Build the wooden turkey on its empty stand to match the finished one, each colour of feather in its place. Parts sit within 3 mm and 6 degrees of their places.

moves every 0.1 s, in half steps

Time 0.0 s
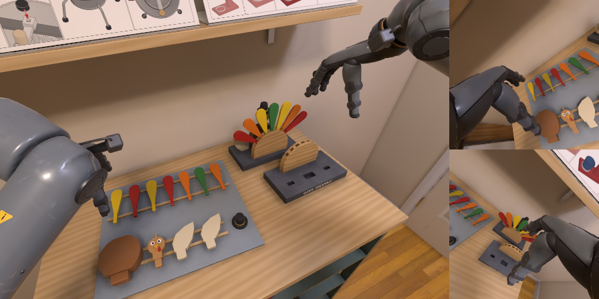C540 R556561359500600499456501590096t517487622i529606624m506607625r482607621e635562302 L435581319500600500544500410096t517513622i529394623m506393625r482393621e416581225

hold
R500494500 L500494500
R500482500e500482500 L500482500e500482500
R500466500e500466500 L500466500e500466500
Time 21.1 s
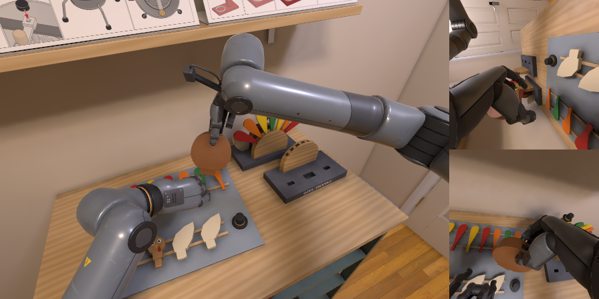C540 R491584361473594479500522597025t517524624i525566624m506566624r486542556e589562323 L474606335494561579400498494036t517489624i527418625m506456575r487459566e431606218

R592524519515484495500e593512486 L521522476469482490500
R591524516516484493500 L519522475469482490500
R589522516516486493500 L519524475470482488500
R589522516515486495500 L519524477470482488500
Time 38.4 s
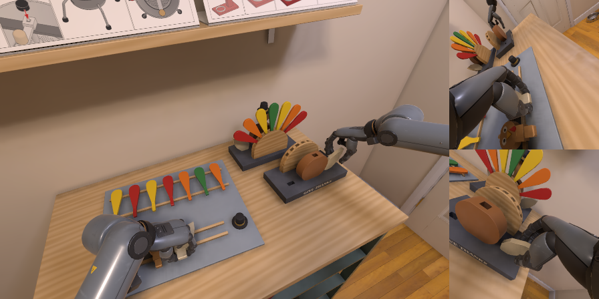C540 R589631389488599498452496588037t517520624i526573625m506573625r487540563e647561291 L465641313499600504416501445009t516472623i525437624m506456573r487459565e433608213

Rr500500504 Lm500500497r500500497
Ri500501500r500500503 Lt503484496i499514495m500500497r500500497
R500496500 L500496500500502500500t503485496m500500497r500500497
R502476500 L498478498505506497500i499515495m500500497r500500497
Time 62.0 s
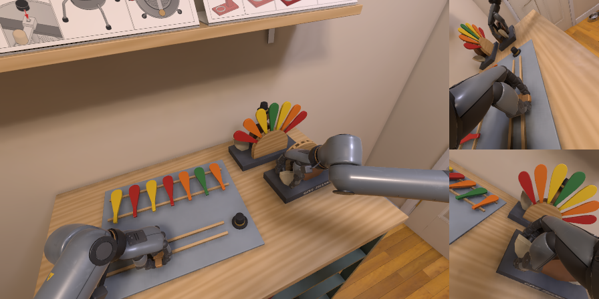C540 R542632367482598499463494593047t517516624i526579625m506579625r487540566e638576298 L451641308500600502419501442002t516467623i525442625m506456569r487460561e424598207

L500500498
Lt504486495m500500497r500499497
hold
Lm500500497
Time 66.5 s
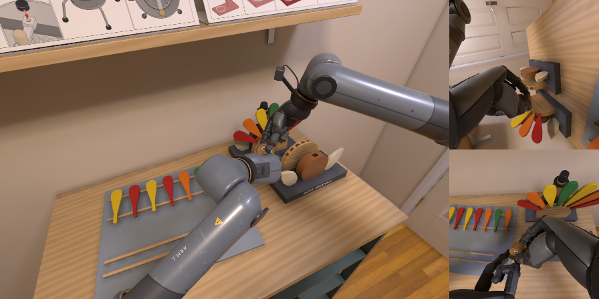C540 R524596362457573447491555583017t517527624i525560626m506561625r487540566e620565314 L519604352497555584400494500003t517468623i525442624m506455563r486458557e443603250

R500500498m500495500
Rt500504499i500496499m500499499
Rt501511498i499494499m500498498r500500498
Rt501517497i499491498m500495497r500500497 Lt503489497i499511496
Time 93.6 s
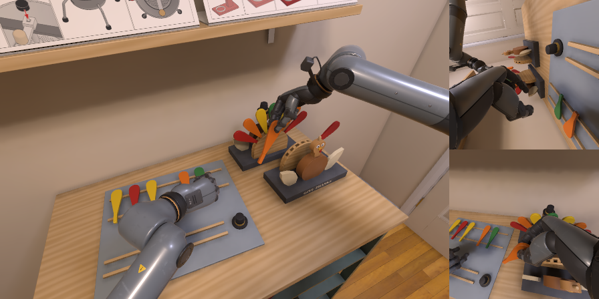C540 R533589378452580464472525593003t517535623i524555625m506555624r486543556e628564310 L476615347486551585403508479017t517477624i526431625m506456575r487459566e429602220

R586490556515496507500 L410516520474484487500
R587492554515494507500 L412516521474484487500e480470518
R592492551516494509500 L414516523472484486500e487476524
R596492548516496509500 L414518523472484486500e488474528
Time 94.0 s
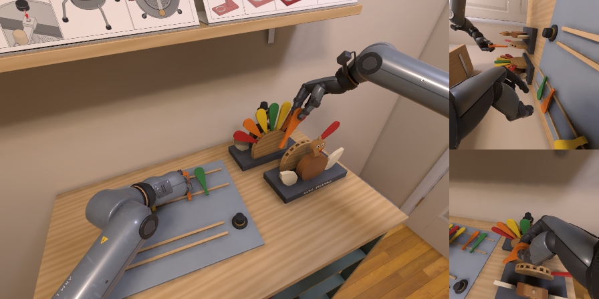C540 R553588391448581472467512594003t517535623i524555625m506555624r486543556e633564306 L457619351483568571407513465017t517477624i526431625m506456575r487459566e424596224

R598488540517496508500 L414518521474484487500
R599486535515496507500 L416520520474484487500
R598492532513496507500 L431528519472484486500
R593504533511496506500 L448536516474484487500
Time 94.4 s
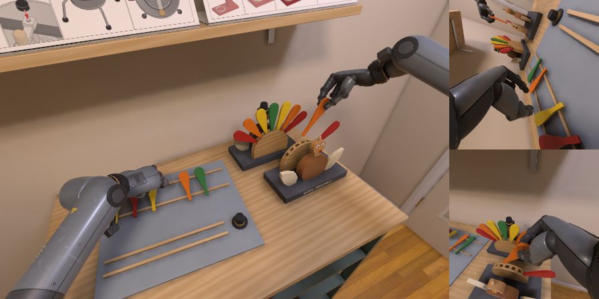C540 R574585399444580479464499593003t517535623i524555625m506555624r486543556e637564302 L439625355484583553413514452017t517477624i526431625m506456575r487459566e423591232

R578518528509496504500 L472542509478486487500
R555528521505498503500 L489540504482488490500
R525530509 L496532501487492493500
R500526500 L500524500493494496500
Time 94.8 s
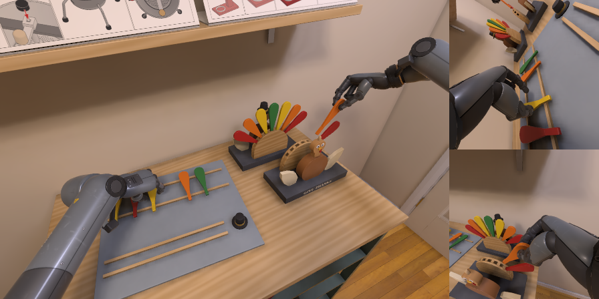C540 R587591404442579482463494593003t516535623i524555625m506555624r486543556e636566303 L435633356487591540419513443017t517477624i526431625m506456575r487459566e425591237

R493516496 L500514498496496499500
R495508497 L498506500498498500500
R498502498502500500500 L500502500
hold
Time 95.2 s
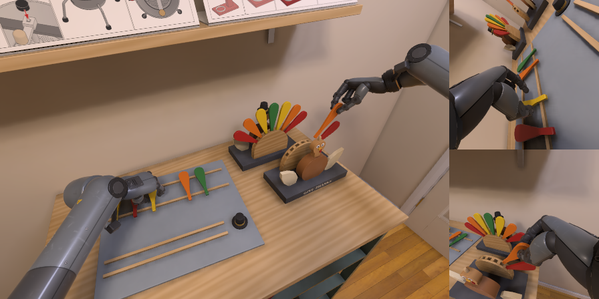C540 R586593404442580482463494593003t516535623i524555625m506555624r486543556e636568302 L435635356487592538420513441017t517477624i526431625m506456575r487459566e426591238

hold
R500500498
L500500500
R500500500 Lt500498500i500502500
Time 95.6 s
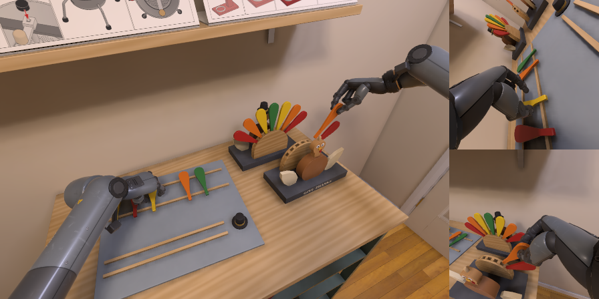C540 R586593403442580482463493593003t516535623i524555625m506555624r486543556e636568302 L435636356487592538420513441017t517477624i526431625m506456575r487459566e426591238

R500502500498500500500 L500502502500502500500t500496500i500506499
R498506500496502499500 L498504502t500498500i500502500
R494508499 L497506504
R494508499498502500500t503512496 L495508503500502500500
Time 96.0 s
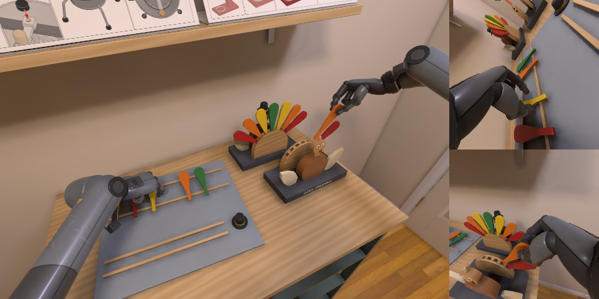C540 R585594403442580482464495593003t516535623i524555625m506555624r486543556e636568302 L435636357487592538420513442013t517474624i525434625m506456575r487459566e426591238

R496508499496502499500e500496500 L496508501i500499500
R496506499e502490500 L498506502
R496506497e502498498 L498506502
R496506497 L498506502
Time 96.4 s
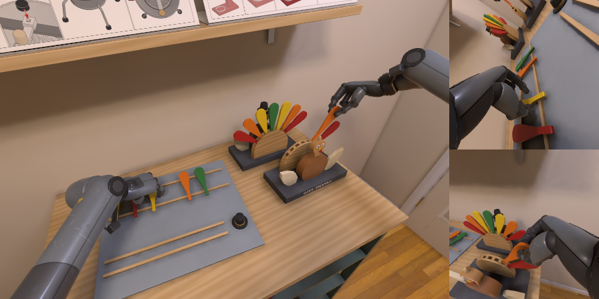C540 R584596403442579481464497593003t517535623i524555625m506555624r486543556e636567302 L434638357487592538419513442013t517474624i525433625m506456575r487459566e427592239

R495508497 L498504502500502500500
R495506497 L500504500
R493508496 L498506500500500500500
R495508497 L500508498
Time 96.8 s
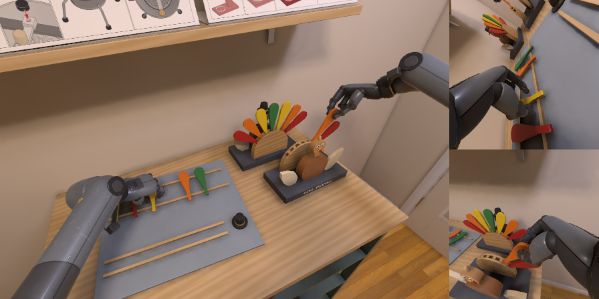C540 R583598403442579481464497593003t517535623i524555625m506555624r486543556e637568302 L434639358488592538419513443013t517474624i525433625m506456575r487459566e427592240

R495508497 L500506498
R494508499 L500506500
R494508499 L500506500
R495508497 L500506500
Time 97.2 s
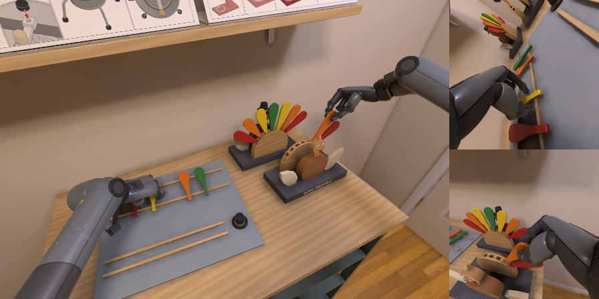C540 R582599402442579481464497593003t517535623i524555625m506555624r486543556e637569301 L434641358488592538419513443013t517474624i525433625m506456575r487459566e427592240

R495508497
R495506497
R495506497
R495508497t501512496
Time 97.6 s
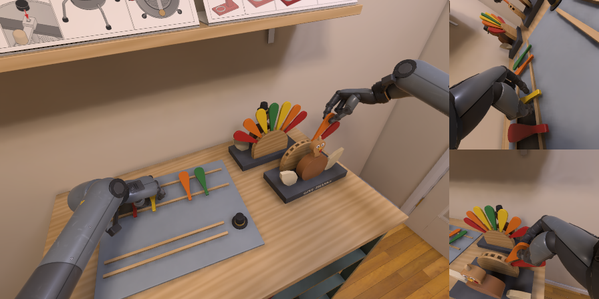C540 R581601402442579481464497593003t517535623i524555625m506555624r486543556e637570301 L434641358488592538419513443013t517474624i525433625m506456575r487459566e427592240

R496508497
R496506497
R496506497
R496508497
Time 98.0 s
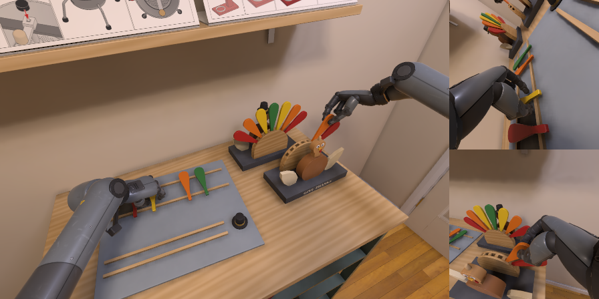C540 R580602401442579481465496593003t517535623i524555625m506555624r486543556e637570301 L434641357487592538419513443013t517474624i525433625m506456575r487459566e428592240

R494508499
R498500500500500500500
R500500500
hold
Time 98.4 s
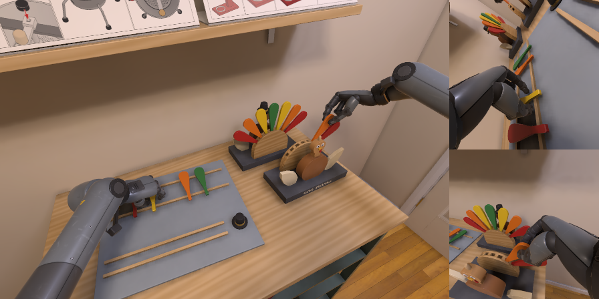C540 R581602401442579481465496594003t517535623i524555625m506555624r486543556e637570301 L434641358488592538419513443013t517474624i525433625m506456575r487459566e428592240

hold
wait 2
Rt501512497 Lt500499500i500501500
R498500500498500498500t501506499i500496499m500498499 Lt500495500i500506500
R500500500t500500499i500501500m500501500 L502500500
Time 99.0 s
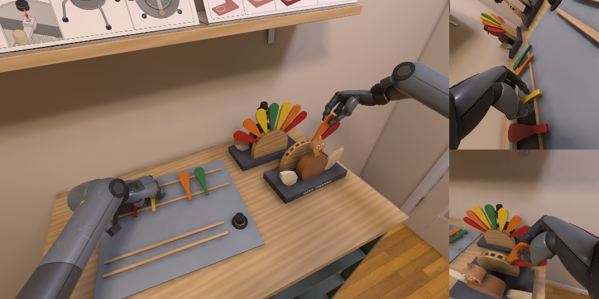C540 R581602401443580481465497593004t517535623i524555625m506555624r486543556e637570301 L434641357487592538419513443011t517473624i525434625m506456575r487459566e427592240

R500500500500500500500t500499500 Lt500495500i500506500
Rt500498500i500502500m500502500 Lt500496500i500506500
Rt500498500i500502500m500502500 Lt500496500i500506500
R500500500t500497500i500503500m500503500 Lt499496500i499507500
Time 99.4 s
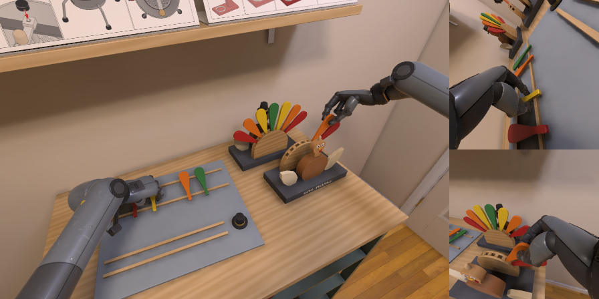C540 R580602401443580481465497593008t517533623i524557625m506557624r486543556e637570301 L434641358487592538419513443003t517468624i525441626m506456575r487459566e428592240

Rt500491500i501511500m500510500r500499504 Lt500497499i500505498
Rt500486500i501516500m500515500r500497506 Lt501490496i499510495m500500498r500500498
Rt500490500m500513500r500498508 Lt503484494i499515492m500500497r500500497
Rt500495500 Lt503482494i499516493
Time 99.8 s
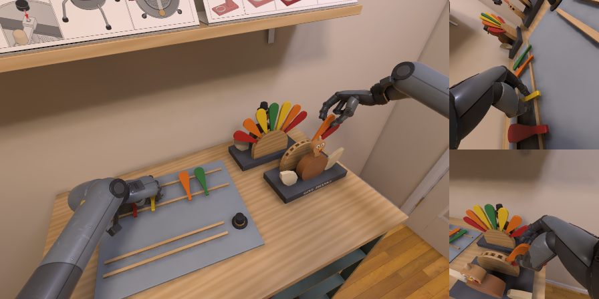C540 R580602401443580481465497593034t517521623i526571625m506571624r487540562e637570301 L434641358488592538419513443001t516467623i524443624m506456573r487459565e428592240

Rr500500504 Lt503484495m500500497r500500497
Rr500500503 Lt504484495m500500497r500500497
Lm500500497
Lm500500497r500500497
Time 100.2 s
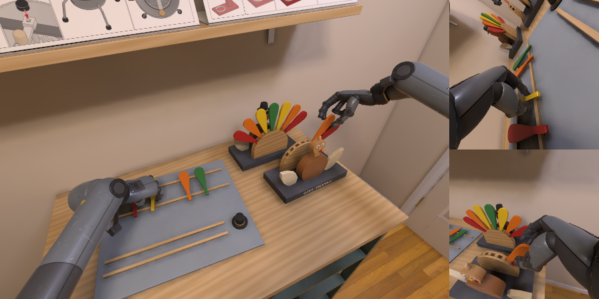C540 R581602401443580481465497593037t517520623i526574625m506573624r487540567e637570301 L434641358488592538419513443000t515466623i524443625m506456569r487459561e428592240

R502500500
L502500502m500500497r500499497
hold
Lt505484495m500500497r500499498
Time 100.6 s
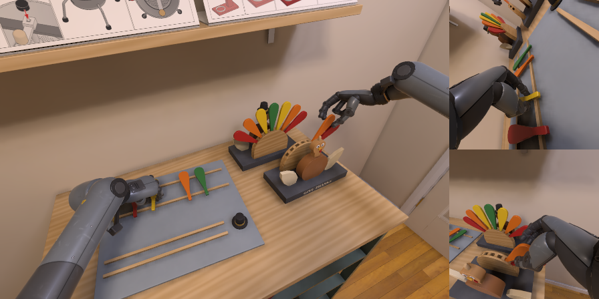C540 R581602401443580481465497593037t517520623i526574625m506573624r487540567e637570301 L434641358488592538419513443000t515466623i524443625m506456565r487458557e428592240

hold
hold
R511482504 L498478498504502503500m500499498r500499499
R521464508 L501456496509506506500
R512444502498500498500 L513438495516510509500
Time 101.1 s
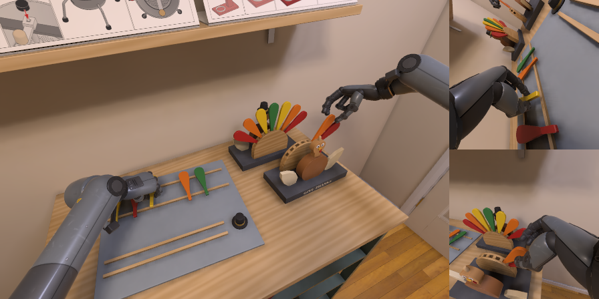C540 R583597403443580481465497594037t517520623i526574625m506573624r487540567e637569302 L435635358486589543417513446001t515466623i524443625m506455563r486457556e426591239

R489434494496500497500 L526432491522514511500
R456450477491502494500 L543440488526516513500
R426478462488504489500 L558460485525516515500
R412492460486506489500 L566472487528516514500
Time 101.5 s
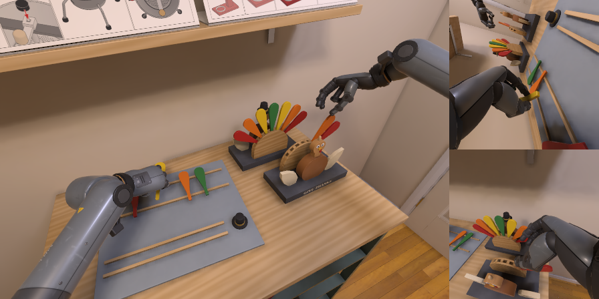C540 R572588397447581476467506594037t517520623i526574625m506573624r487540567e637564302 L445623356483578561410512459001t515466623i524443625m506455563r486457556e424592231

R412494460486506489500 L568476487528516514500
R413496458486504491500e489486512 L568476485526516513500
R413494458487504491500 L569476483525518515500t506484495
R413494458488504489500 L569478483525518515500
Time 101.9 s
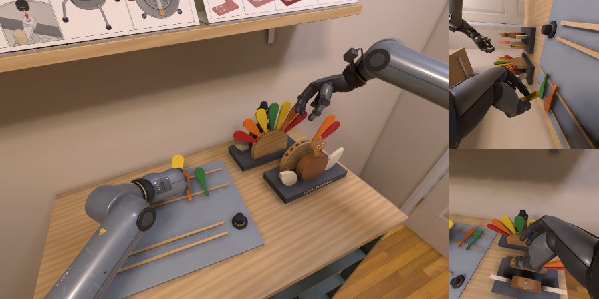C540 R553587388452582470471518594037t517520623i526574625m506573624r487540567e635561305 L460617353484562577404509473001t516466623i524443625m506455563r486457556e424595225

R411494457486504489500 L568478485528516514500
R412494460486506491500 L568478487528516514500
R412496460486506491500 L568478487526516513500
R412494460488504489500 L568476487525516515500
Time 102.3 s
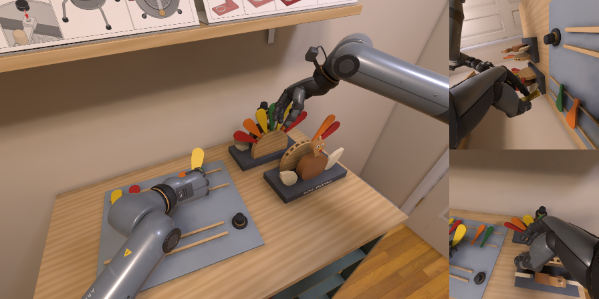C540 R534586378457582462477530592037t517520623i526574625m506573624r487540567e626562311 L475611350488544589401503486001t517467623i524443625m506455563r486457556e427599223

R412494460488504489500 L568478485525516515500
R413494458486504489500 L568476485528518514500
R415494458486504491500 L568478485526518513500
R427496467489504492500 L555482489522514513500
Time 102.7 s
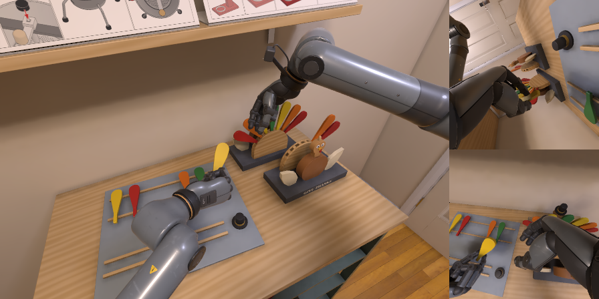C540 R515585369463581456482541590037t517520623i526574625m506573624r487540567e613561318 L490606347496525597400493498001t517467623i524443625m506455563r486457556e430603222

R444498474491504494500 L542486492518510510500
R459496479493502496500e467492512 L534490495513508507500
R472498486496500497500e478490508 L524492495507506504500
R483498492498500498500 L513494497505504503500
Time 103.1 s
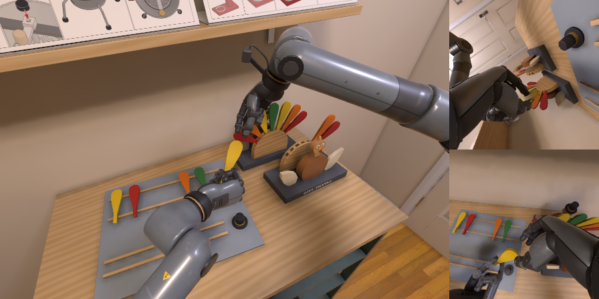C540 R507584365465581453485545588037t517520623i526574625m506573624r487540567e605560321 L497603346500516599401489502001t517467623i524443625m506455563r486457556e432605223

R491500494 L506496499
hold
hold
hold
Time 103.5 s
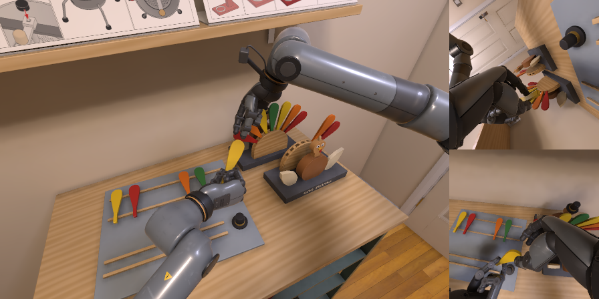C540 R506584365465581452485545588037t517520623i526574625m506573624r487540567e604559321 L497603346500515599401488502001t517467623i524443625m506455563r486457556e432605223

R494512491499498506500t500505500i499495500m500496500
R486524479500496508500
R483530474501496506500i499494500m500496500
R484528478t500504500i499494500m500496500
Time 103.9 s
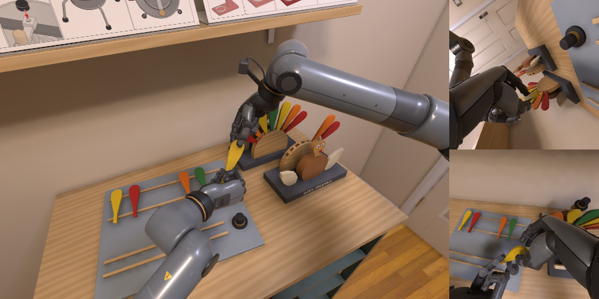C540 R503589360463579452481545587027t517525623i525568625m506569624r487540567e605563321 L497603346500515599401488502001t517467623i524443625m506455563r486457556e432605223

R489522483i499494500m500496500
R494512491t500503500i499494500m500496500
Rt500504500i499494500m500495500
Ri499494499m500496500
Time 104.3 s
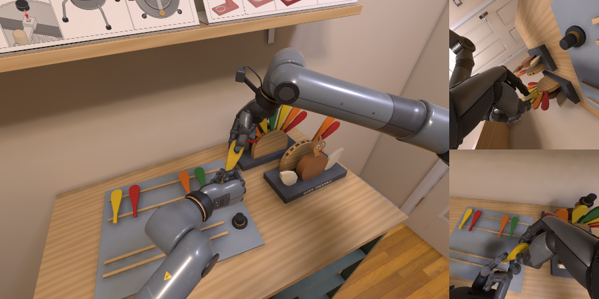C540 R502591359463579452481545587017t517529623i525561625m506564624r487540567e605564320 L497603346500515599401488502001t517467623i524443625m506455563r486457556e432605223

R500500500t500504500i499494499m500495500
Rt500504500i499494500m500495500
Rt500504500m500495500
Rt500504500i500495500m500495500
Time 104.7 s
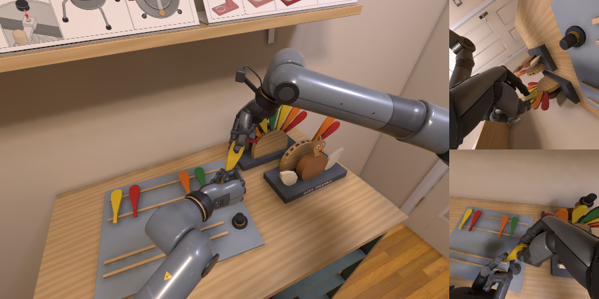C540 R502592359463579452481545587008t517532624i524555625m506558624r487540567e605564320 L497603346500515599401488502001t517467623i524443625m506455563r486457556e432605223

Rt500499500i500499499m500495500
Rt500499500m500495500
Rt500502500i500498500m500499500
Rt501508498i500496499m500499499r500500499
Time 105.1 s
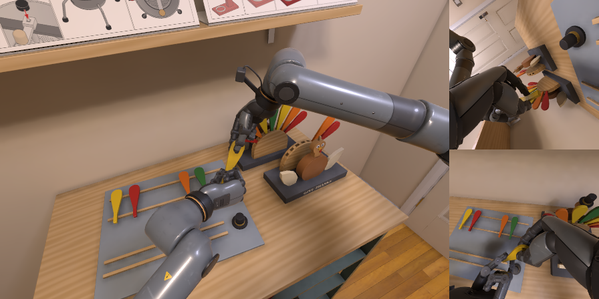C540 R502591359463579452481545587006t517532624i524554625m506554625r487540567e605564320 L497603346500515599401488502001t517467623i524443625m506455563r486457556e432605223

Rt501514496i499493498m500498498r500500497 Lt504488496i499512495
Rt502515495i499492497m500495497 Lt501496499i499504499
Rr500500497 Lt500501500i500499500
R500498498t502513496i499491497r500500497 Lt500501500i500499500
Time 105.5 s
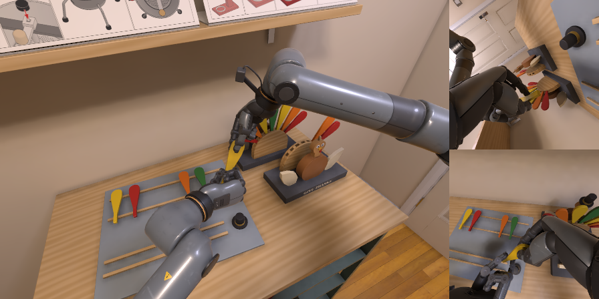C540 R502591359463579452481545587003t517534623i524554625m506554624r487540563e605564320 L497603346500515599401488502003t516468623i525441625m506455563r486457556e432605223

Rr500500497 Lt500502500i500499500
Rr500500497 L500498498t500502500i500498500
L500500498t501506500i501493500m500500502r500501502
Rr500501497 L498506491496498497500t500508500i501489499m500500506r500501505
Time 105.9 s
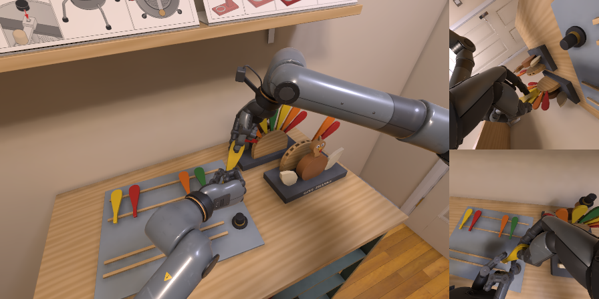C540 R502591359463579452481545587003t516534623i524553625m506554624r487540560e605564320 L497603346500515599401488502009t517472623i525437625m506455564r487458557e432605223

R504500503 L495514485491494494500t500506500i501492500r500503506
R513498509504498501500 L492522480484490491500m500500506r500502506
R525496515508498500500r500501498 L487528483478486487500m500500505r500501505e527530477
R549492530513496498500 L482526500474484487500m500501505r500500504
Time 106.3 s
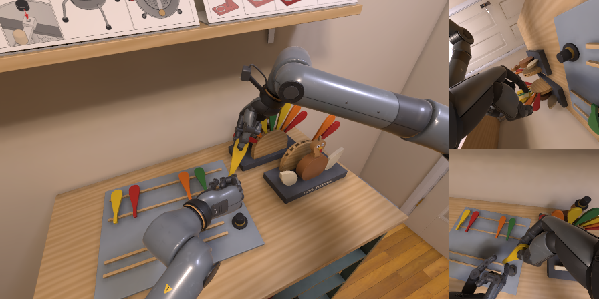C540 R506591361463581454480541589003t516534623i524553625m506554624r487542557e607564320 L494609342494529596400496495017t516476623i526431625m506455572r487460564e435609219

R569488543517492497500 L480524520472482486500m500501504
R579486551521490498500 L478520536472482486500
R579488551521490498500 L479518543475484485500
R577486551521492498500e547484479 L477516544475484485500
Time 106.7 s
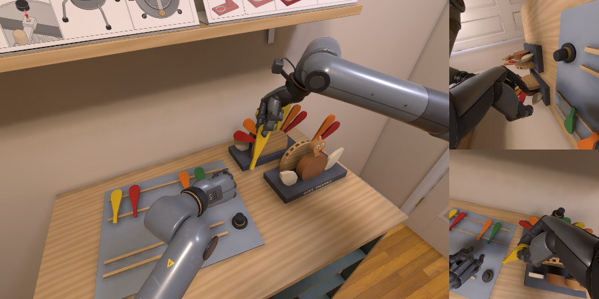C540 R523588373467588465474528593003t516534623i524553625m506554624r487542557e617562316 L489614350487548587402505482016t516476623i526431625m506456575r487460566e439611225

R578486549521492498500e545480479 L475518544474482487500
R578484547521492498500 L475518544474482487500
R578488547521492498500 L475516544475484485500
R580488547521492498500 L475516544475484485500
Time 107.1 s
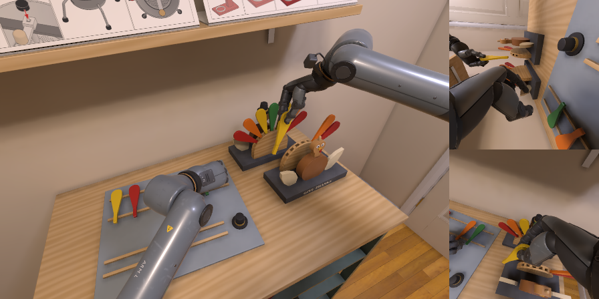C540 R541586384470593477469513594003t516534623i524553625m506554624r487542557e627559311 L483618360483566573406511468016t516476623i526431625m506456575r487460566e442610236

R583488543521492498500 L477518544475484485500
R584486538521492498500 L477520542474484487500e521488549
R585484534521492498500 L477522540474482487500
R586482530518492500500 L481528535475482485500
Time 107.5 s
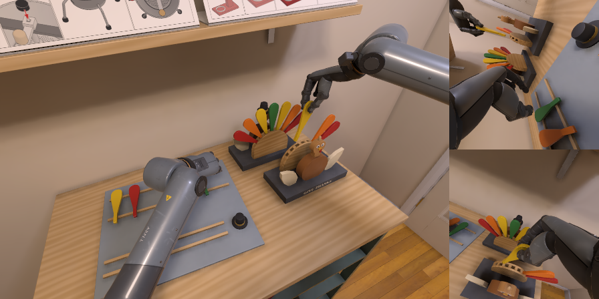C540 R559583393472596490463499593003t516534623i524553625m506554624r487542557e635557305 L478624368483581556412513454016t516476623i526431625m506456575r487460566e446607247

R584482527515492499500 L484534527475484485500
R569496522511496498500 L491540516478486489500
R547512518 L496538507484490491500
R523522509 L498532502489492494500
